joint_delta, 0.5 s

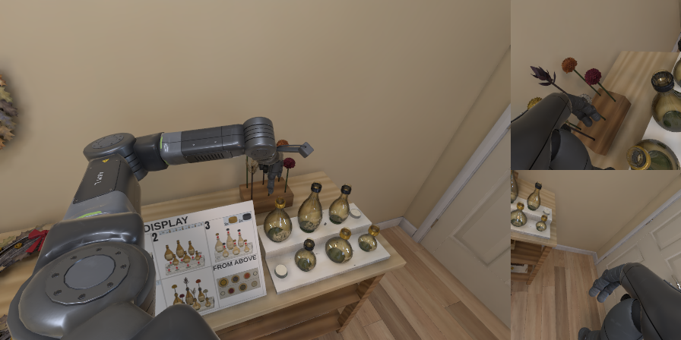R joints 132 89 -94 111 105 -87 1, 346 -398 1265, 0 0 -100, 90 43 0, 43, tips 15 18 124, 24 76 126, 7 76 125, -10 40 66, -21 39 60. L joints 73 72 -68 117 54 -83 72, 455 355 1080, 0 -4 -100, -89 -45 2, 66, tips 15 -6 124, 24 -87 126, 6 -87 125, -10 -40 66, -21 -39 60. Torso joints 389. Base. Head 43 37. Camera 54 58 1496, 58 55 -60, 68 -73 0

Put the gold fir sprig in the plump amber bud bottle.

R500500500500500500500501t500501500i500499500r500500500l500500499 L520541531304603623192501t500500500i500500500m500500500r500500500l500500500
